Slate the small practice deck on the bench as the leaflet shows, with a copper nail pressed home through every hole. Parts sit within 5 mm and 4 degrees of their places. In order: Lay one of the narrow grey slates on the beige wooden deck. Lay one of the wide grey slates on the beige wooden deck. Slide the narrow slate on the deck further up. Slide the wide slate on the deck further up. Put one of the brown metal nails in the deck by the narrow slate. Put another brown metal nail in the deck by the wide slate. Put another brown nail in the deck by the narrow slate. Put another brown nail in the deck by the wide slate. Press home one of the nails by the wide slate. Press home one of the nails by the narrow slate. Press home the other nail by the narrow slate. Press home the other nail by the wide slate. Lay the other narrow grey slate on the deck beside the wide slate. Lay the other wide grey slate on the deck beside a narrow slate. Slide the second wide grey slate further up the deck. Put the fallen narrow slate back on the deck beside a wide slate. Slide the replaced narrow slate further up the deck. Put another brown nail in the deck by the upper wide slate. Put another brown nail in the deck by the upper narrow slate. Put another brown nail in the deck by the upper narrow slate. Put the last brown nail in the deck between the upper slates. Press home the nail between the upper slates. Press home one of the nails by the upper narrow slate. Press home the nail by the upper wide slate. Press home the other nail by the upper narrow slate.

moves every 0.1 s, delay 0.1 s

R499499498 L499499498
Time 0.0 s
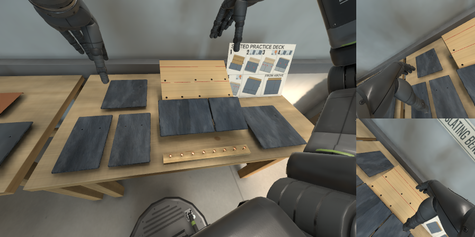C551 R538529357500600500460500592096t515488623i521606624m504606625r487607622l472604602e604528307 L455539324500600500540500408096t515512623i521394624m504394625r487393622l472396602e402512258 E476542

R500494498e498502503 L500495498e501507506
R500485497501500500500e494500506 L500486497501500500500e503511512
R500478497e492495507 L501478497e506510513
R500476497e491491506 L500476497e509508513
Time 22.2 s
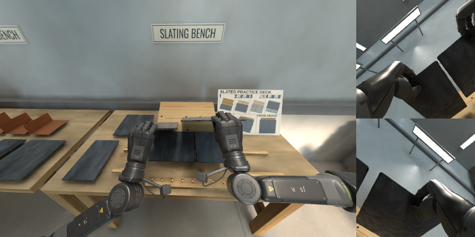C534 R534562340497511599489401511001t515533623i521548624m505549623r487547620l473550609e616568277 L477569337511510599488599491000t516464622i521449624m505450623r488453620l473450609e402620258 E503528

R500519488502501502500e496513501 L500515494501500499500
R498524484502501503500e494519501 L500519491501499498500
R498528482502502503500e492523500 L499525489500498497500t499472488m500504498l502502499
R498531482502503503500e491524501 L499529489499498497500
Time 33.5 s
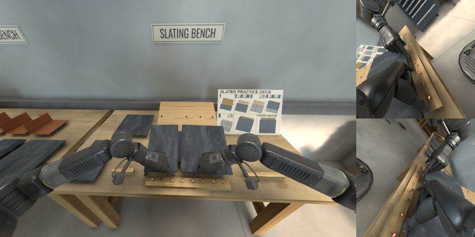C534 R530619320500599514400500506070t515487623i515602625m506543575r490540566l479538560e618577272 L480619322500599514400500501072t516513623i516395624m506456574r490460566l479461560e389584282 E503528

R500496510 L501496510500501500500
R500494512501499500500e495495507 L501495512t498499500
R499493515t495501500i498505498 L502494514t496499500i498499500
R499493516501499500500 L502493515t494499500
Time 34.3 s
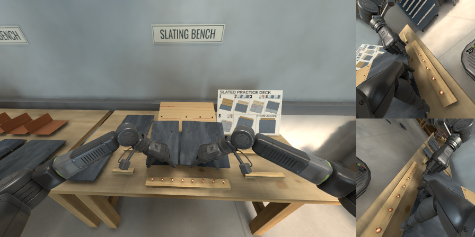C534 R529617330501599514400500504072t520488623i516606624m506543575r490540566l478539559e614576278 L481617332501599513400500503072t517513623i516396624m506456574r490460566l479461560e394583287 E503528

R500494513t488499499 L501494512t493498500i498497499
R501496508t488500499 L500496508i498496498
R500497504i498501499
R500497503
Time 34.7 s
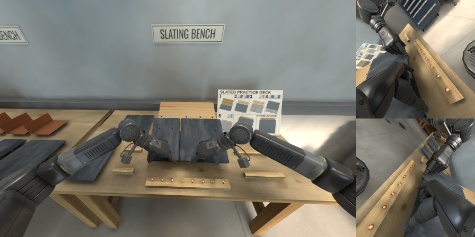C534 R529616333501599514400500504073t516488623i515607623m506543575r490540566l478539559e612576280 L481616335501599513400500503072t515512623i515394624m506456574r490460566l479461560e396583289 E503528

Rt491500499 L500498502
Ri499502499 Li499499500
Rt490501499i499502499
hold
Li499500500
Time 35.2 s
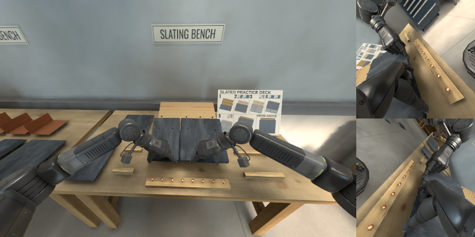C534 R529616334500599514400500504073t516487623i515606624m506543575r490540566l478539559e612576280 L481616335501599513400500503072t516512623i514393623m506456574r490460566l479461560e396583289 E503528

Li500500499
Rt490502499 Lt494500499
R501496501 L500496500
R501493497i500502499 L500494496
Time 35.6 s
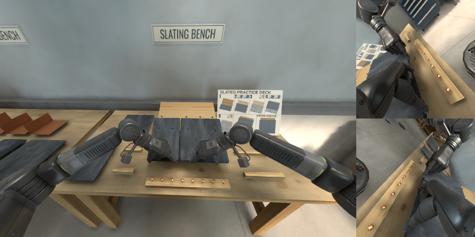C534 R529616334500599514400500504072t515487623i515606624m506543575r490540566l478539559e612576280 L482616335501599514400500503071t515512623i515395624m506456574r490460566l479461560e396583289 E503528

R500490493t498505502i500495502 L499492492t499495501i500505501
R499489491t502510502i501490502 L499491490t502489502i500510501
R499489489500500499500t505510502i501488501 L499489488t503486501i500511500
R499488488500501500500t503510500i500489497 L500487488500498500500t502487498
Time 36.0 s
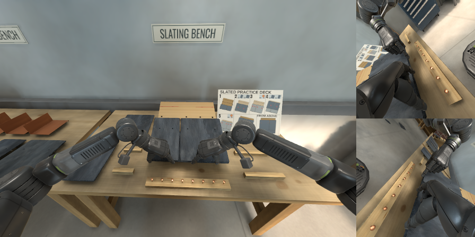C534 R529613331500599514400500504060t513495625i515597626m506543575r490540566l478539559e613575278 L481613332501599514400500503059t514504624i515405627m506456574r490460566l479461560e394582288 E503528

R500490489500504500500t502509496i500491492 L500489489500496500500t501489492i500508491
R500495492500507501500t500510490i500489484 L500495493500493499500t501488484i501511483
R499500495500510501500t501512483i501489485 L500501495500491499500t501491486i501511484
R499503496501511501500t500509486i501490490 L500503496500489499500t501491490i502509490
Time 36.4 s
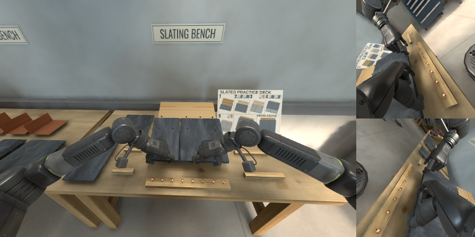C534 R529610327501599514401499512038t515509618i515581614m506543575r490540566l478539559e615573277 L481610329500599514400501495034t516487613i515420613m506456574r490460566l479461560e392580287 E503528

R499503496501512501500t501511491i502490497 L500503496501488499500t501489496i501510497
R499503495501512502500t501511497i501490500 L499503496501487498500t501490498i501510499
R499503495501512502500t501510499i500495500e505499495 L500503495501488498500t501490499i500505500
R499503496501512502500t501508500i500495500 L500503495500488499500i501505500e495500496
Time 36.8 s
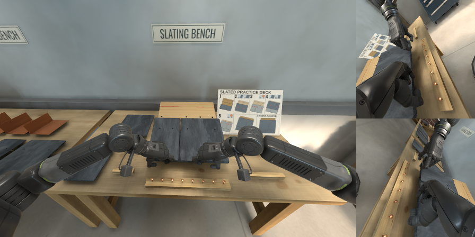C534 R528611326501599515404497529019t517522607i517568608m506543575r490540566l478539559e617574274 L481611327500599515403503478017t517476607i517431607m506456574r490460566l479461560e390581284 E503528

R500502497500513501500t499496499i500500499m500500499r500501499 L500503496500488499500t499506500i500501500r500500499l500500499
R499503496500513501500t499495500i500498500m500500499r500501500 L500502496501488498500t499505500i500502500
R499503495501512501500t500500499m499500500 L500503496501488498500t501500500i500501500
R499503495501512502500t501503500i500498500m500500501 L500503496501487499500t501497500i500502500
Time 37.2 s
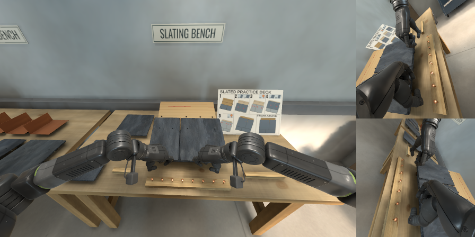C534 R528613324503599516412495548017t516523606i517566608m506543574r490541566l478539559e619575272 L481613326500599515409506459016t517476607i517434608m506456574r490460566l479461559e388583282 E503528

R499503496501512502500t501504500 L500503496500487499500t501496500
R499503496501512501500t500501500 L500503495500488499500t499500500
R499503496500512501500i500499500m500500499r500500499 L500503496501488499500m500500499
R499503496500512501500t500501500m500501500r500499500 L500503496501488499500t499500500m501500500
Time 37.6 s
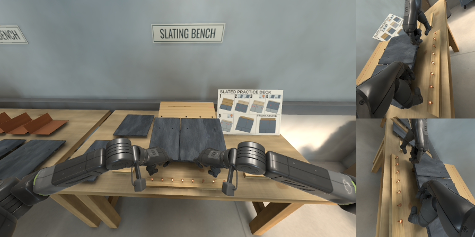C534 R528615323503599516421492561013t517526606i517565608m506543575r490541566l478539559e618577272 L481615324498599515417507445013t517474607i517435608m506456574r490460566l479461559e388584281 E503528

R499503496501512501500m500500499 L500503496500488498500
R499503496501512501500r500500499 L500503495500488498500t500499500i500501500m500500499r500500499
R499503495501513501500m500500501r500501500 L500503496501488499500t501498500i500500501m499500501r500500501
R500503495501512501500t500502500m500500501 L500503496501488499500t501499500i500501500m499500500r500499500
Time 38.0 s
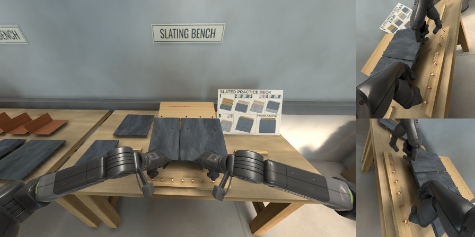C534 R528616322504599516434490574012t517527606i517565608m506543574r490540566l478539559e617580272 L481616323498599516429510431012t517473607i518435608m506456573r490460565l479461559e390588280 E503528

R500504496500511501500r500500501 L500504496501489499500t501498500i500499500m500500501r500500501
R500506497500510501500 L500506496500491499500t500499500
R499509497500507501500 L500509497500493500500
R499512497501505501500 L500512497500495500500
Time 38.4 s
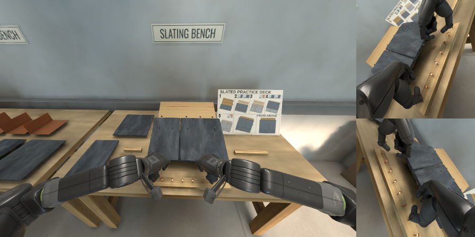C534 R528619320505599516446489584011t517529606i517565608m506543574r490540566l478539559e615584273 L481619322497599516440511421011t518471607i518434608m506456574r490460566l479461559e392591280 E503528

R500514498501504500500 L500514498500497500500i500501500
R500515498 L500515499
R500515499 L500515499501499500500
R500513499 L500513499
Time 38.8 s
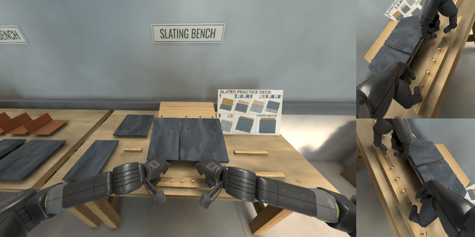C534 R527626320505599516450488586010t517529606i517565608m506543574r490540566l478539559e614589271 L481626322497599516444511418010t517471607i518435608m506456574r490460566l479461559e393596278 E503528

R500509499e501501499 L500509499
Re501498500
hold
hold
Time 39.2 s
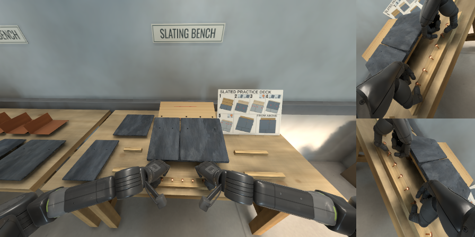C534 R527629320505598517450488586010t517529606i517565608m506543574r490540566l478539559e614589271 L481629322497599516444512418010t517471607i518435608m506456574r490460566l479461559e393597277 E503528

hold
R500502499 L500502499
R500505499 L500505498
R499507499 L500507498
R499506498 L500506499
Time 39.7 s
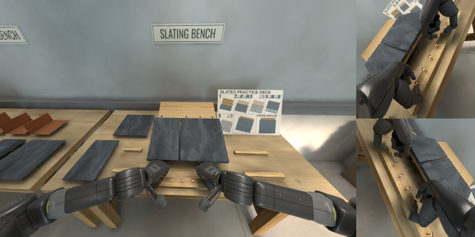C534 R527630320505598516450488586010t517529606i517565608m506543574r490540566l478539559e614590270 L481630321497599516444512418010t517471607i518435608m506456574r490460566l479461559e392598276 E503528

R500503498 L500504499
hold
hold
Rt500502500i500497500 Lt500497500i500503500
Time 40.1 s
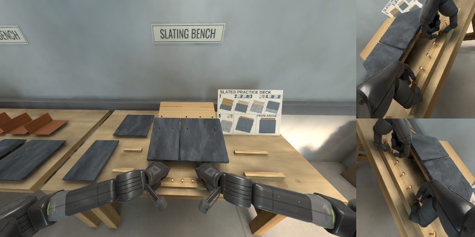C534 R527632320505598517450488586010t517529606i517565608m506543574r490540566l478539559e614591270 L481632321497599516444512418010t517471607i518435608m506456574r490460566l479461559e392598276 E503528

Rt501504500i501495500 Lt500495500i500505500
Ri501495500 Li501505500
Rt500503500i500495500 Li501506500
Rt500502500i500495500 Lt500498500i501506500
Rt500502500i501495500 Li500506500
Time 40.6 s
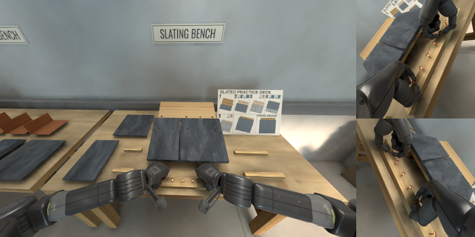C534 R527632320505598517450488586003t518533607i518559608m506543574r490540566l478539559e614590270 L481632321497599516444512418002t517466607i519442608m506456574r490460566l479461559e392598276 E503528

Rt500503500i501495500 Lt500498500i500506500
Rt500503500i501495500 Lt500497499
Rt500503500i500496500 Lt500497500
Rt500503500 Lt500496500i500502499
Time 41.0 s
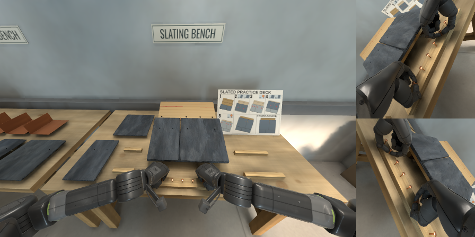C534 R527632320505598517450488586000t518536607i519553608m506543574r490540566l478539559e614590270 L481632321497599516444512418000t517464606i519447609m506456574r490460566l479461559e392598276 E503528

Rt500499499i500499499 Lt500501499
Rt500501498i500497498m500500498r500500498l501500499 Lt501500498i501504497m500500498r500499498l500500499
Rm500500497r500500497l501500498 Lm500500497r500500497l500500498
Rt500502499m500500497l500500497 Lt501498499i501504498m500500497l500500497
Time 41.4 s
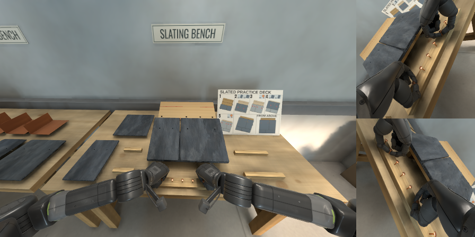C534 R527632320505598517450488586000t518536606i519552608m506543574r490540566l479539559e614590270 L481632321497599516444512418000t517464606i519448608m506456574r490460566l479461559e392598276 E503528

Rm500500497r500500497 Li500503499m500500497r500500497
Rm500500497l500501498 Lt500497499m500500497l500499498
Rr500501498
Lr500499498
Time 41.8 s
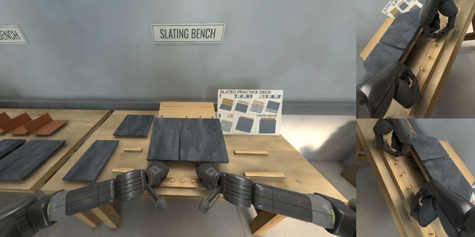C534 R527632320505598517450488586000t517536606i519551608m507544570r490540562l478540556e614590270 L481632321497599516444512418000t518464606i519449608m506456570r490460562l478461556e392598276 E503528

hold
R500496499 L500495499
R500490499 L500489499
R500484499 L500484499e499491507
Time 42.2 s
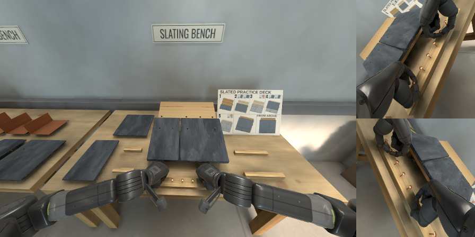C534 R527632320505599516450488586000t517536606i519551608m507543569r490541561l479541555e614590270 L481632321497599516444511418000t518463606i519449608m506456569r490459560l478460555e392598276 E503528

R500483499 L500483499
R500487499 L500487499
L500494499
hold
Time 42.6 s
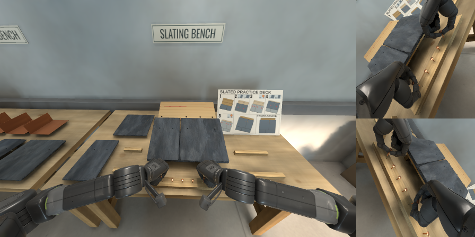C534 R527626320505598517450488586000t517536606i519551608m507543569r490541561l479541555e614588271 L481626321497599516444512418000t518463606i519449608m507456568r490459560l478460555e392595278 E503528

R500499500
hold
R499492500 L499492500
R496480502 L498480502
R493468506 L496468506
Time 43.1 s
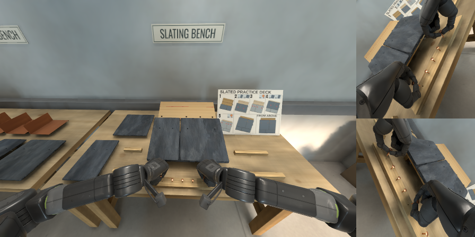C534 R527624320505599516450488586000t517536606i519551608m507543569r490541561l479541555e614587272 L481624321497599516444512418000t518463606i519449608m507456568r490459560l478460555e392595279 E503528

R491459510 L495460510
R490460519502500500500e488480521 L494460519502500500500
R489468531505500500500e486485520 L494467531505500500500
R488477540507500499500e483490519 L494476540507500500500
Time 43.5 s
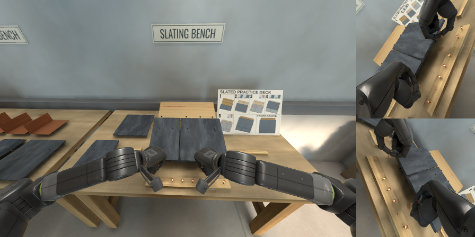C534 R524610325505598518450487586000t517536606i519551608m507543569r490541561l479541555e610581279 L479610326497598517444513418000t518463606i519449608m507456568r490459560l478460555e392588283 E503528

R488483543508500499500e482494517 L495483543508500500500
R489483545509500499500e482494516 L494483545508500500500
R489485544509500499500e482495515 L494484545508500500500
R489484544509500499500e481495515 L494484545508500500500
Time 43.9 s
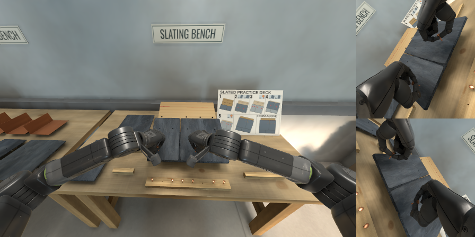C534 R519602343506596528450479584000t517536606i519551608m507543569r490541561l479541555e602578287 L477602345496596527444521420000t518463606i519449608m507456568r490459560l478460555e394584286 E503528

R489485544509500500500e480495514 L494485545509500500500
R490487543508500500500 L495487543508500500500
R492490540507500500500 L496489539507500500500
R495495534505500500500 L498495534
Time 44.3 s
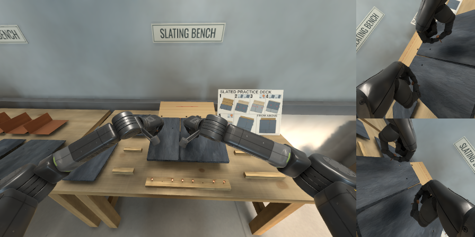C534 R514595363507592538449470581000t517536606i519551608m507543569r490541561l479541555e594575293 L474595364496593538444529423000t518463606i519449608m507456568r490459560l478460555e397581290 E503528

R499500529503500500500 L500500529
R501505522 L502505521501500500500
R502508513 L501508513
R501508505 L500507505
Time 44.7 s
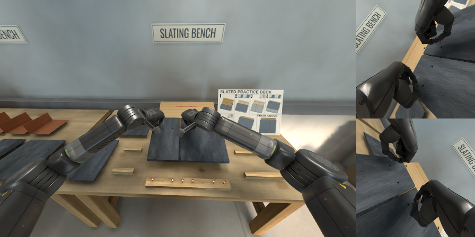C535 R513595376508590542449467580000t517536606i519551608m507543569r490541561l479541555e588575295 L474595377496591540444532424000t518463606i519449608m507456568r490459560l478460555e402581293 E503528

L501503500
L501500499501500500500
R500499499
hold
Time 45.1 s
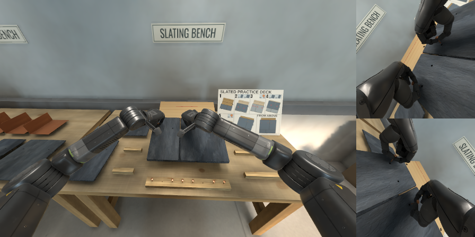C535 R513597377508590543449467580000t517536606i519551608m507543569r490541561l479541555e588576295 L474597379496591541444532424000t518463606i519449608m507456568r490459560l478460555e403582293 E503528

hold
R501500500 L501500499
R501502500 L501501500
R501502500 L501502500
R501503500 L501503500e500498500
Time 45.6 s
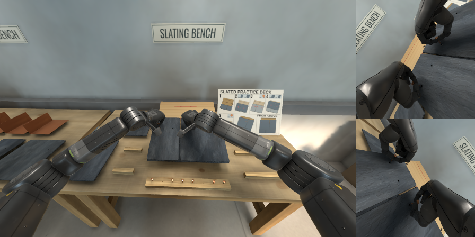C535 R513598378508590543449467580000t517536606i519551608m507543569r490541561l479541555e587576295 L474598379496591541444532424000t518463606i519449608m507456568r490459560l478460555e403582293 E503528

R501503501 L501504500
R500505501 L500504501
R500507501 L501506501
R501506501 L501506501
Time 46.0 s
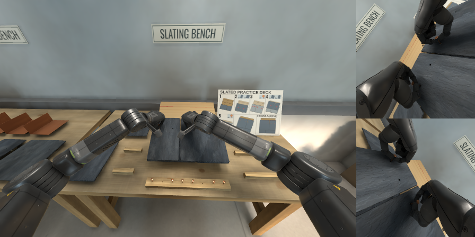C534 R513600379508590543449467580000t517536606i519551608m507543569r490541561l479541555e587577295 L474600380496591541444532424000t518463606i519449608m507456568r490459560l478460555e403583293 E503528

R501504501 L501505500
R501502500i500499500 Lt500499500i500501500
Rt500500501i500499500 Lt500500501i500501500
Rt500499500i500501500 Lt500501500i500499500
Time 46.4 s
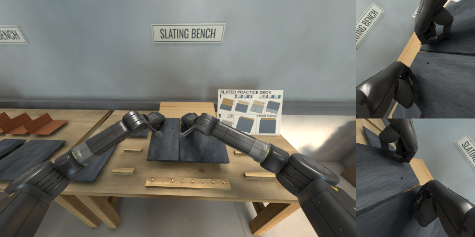C534 R513603379508590543449467579000t517536606i519551608m507543569r490541561l479541555e587578295 L474603381496591541444532424000t518463606i519449608m507456568r490459560l478460555e403584293 E503528

Rt500498500i500502500 Lt500502500i500498500
Rt500497500i500503500 Lt500503500i500497500
Rt500497500i499504500 Lt500503500i499497500
Rt500492501i498511500m500500502r500500502l500500501 Lt500506500i499490500m500500502r500500502l500500502
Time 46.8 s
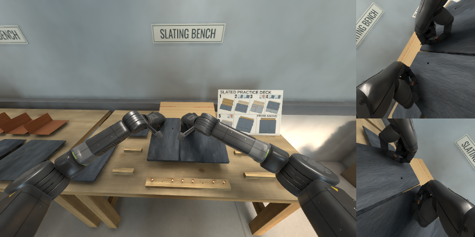C534 R513603379508590543449467580000t517534606i519553608m507543569r490541561l479541555e587579295 L474603381496591541444532424000t518466606i519447608m506456568r490459560l478460555e403584293 E503528

Rt500492502i499509500l500499503 Lt500503500
Rt500493501m500500502r500499503 Lt500501500m500500502
Ri500501500m500500502r500500502l500499503 Lt500498500m500500504r500500502l500500502
Rm500500503r500500502 Lt500499500
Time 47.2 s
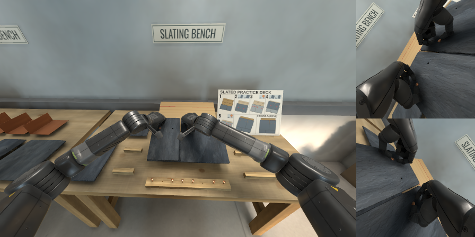C534 R513603379508590543449467580011t517527606i518562608m507543571r490540564l478540558e587578295 L474603381496591541444532424007t517469606i518438608m506456571r490459562l478460557e403584293 E503528

R500498499 Lr500500502
Rt500495500i500503500 L500498499t500503500i499497499r500500502
Ll501501501
Lr500501502
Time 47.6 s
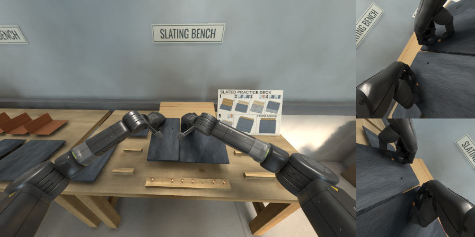C534 R513603379508590542449467580013t517525606i518563608m507543574r490541565l478539559e587578295 L474603381496591541444532424007t518469606i518437608m506457574r490459565l478460559e403584293 E503528

Rt500501500 L501498499
Rt500505499
Rt500505500
Rt500505499
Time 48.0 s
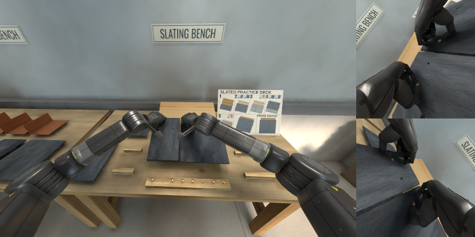C534 R513603379508590543449467580014t517525606i518565608m507543574r490541566l478539559e587578295 L474602381496591541444532424010t518471606i517435607m507456574r490460566l479461559e403584293 E503528

Rt500503500
hold
Rt500500501
R503496498t500500501 L498496498
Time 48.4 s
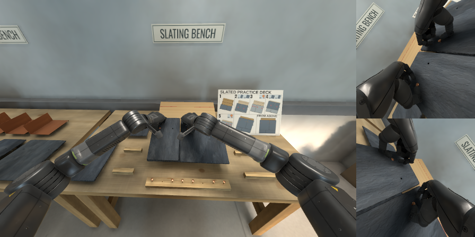C534 R513603379508590543449467580011t517529606i518565608m507543574r490541566l478539559e587578295 L474602381496591541444532424010t518471606i517435607m507456574r490460566l479461559e403584293 E503528

R508492496 L493492497
R510487492e511492498 L492487492
R509485485 L497485485499500500500
R511489475498500500500 L505489475498500500500
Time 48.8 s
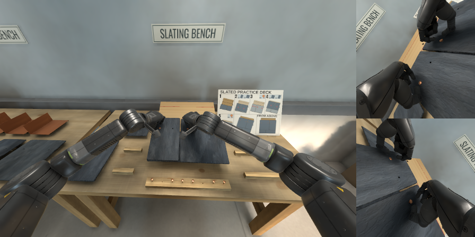C535 R516599377508590543449466579011t517529607i518565608m507543574r490541566l478539559e591576294 L472599378496591541444532424010t518471606i517435607m507456574r490460566l479461559e400582292 E503528

R516498464496500501500 L513498465496500500500
R521507457494500501500 L519507457495500500500
R524511453493500500500 L522510453494500500500
R524510453493500500500e531500476 L523510452494500500500e504506500
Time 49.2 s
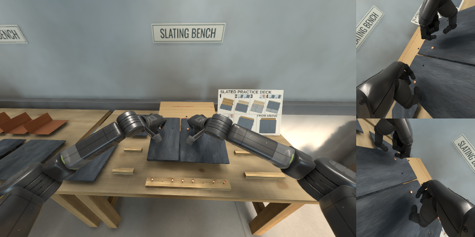C534 R522599364507592538450470581011t517529607i518565608m507543574r490541566l478539559e600577289 L476599365497593537444529423011t518471606i517434607m507456574r490460566l479461559e399583291 E503528

R523510452493500501500e531498474 L523510452494500500500e506505502
R523510452493500501500 L522510452494500500500
R524512451493500500500 L522511452493500500500
R521515453493500500500 L520514453493500500500
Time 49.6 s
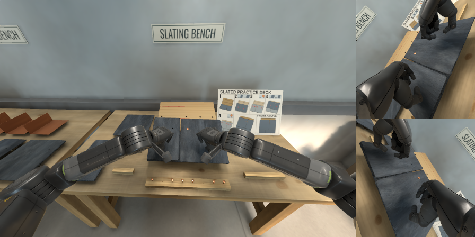C534 R532603344506595530450477583011t517529607i518565608m507543574r490541566l478539559e613577278 L486604345497596529444522420011t518471606i517434607m507456574r490460566l479461559e401586291 E503528

R516521455493500500500 L515521455493500500500
R509527461493500501500 L509527461494500500500
R503531469493500501500 L503530471494500500500
R499531479495500500500 L499530481
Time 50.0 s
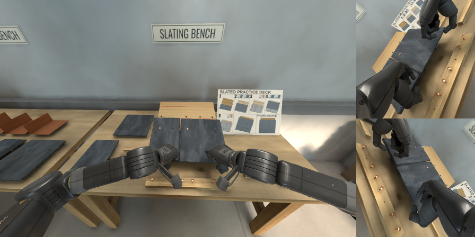C534 R538612325505598521450484585011t517529607i518565608m507543574r490541566l478539559e621579266 L492612327497598520444515419011t518471606i517434607m507456574r490460566l479461559e405593290 E503528

R499527489e501508493 L498527490498500500500
R499524495499500500500 L499524495
R500522499 L500522498e497506493
R499516499 L499516499
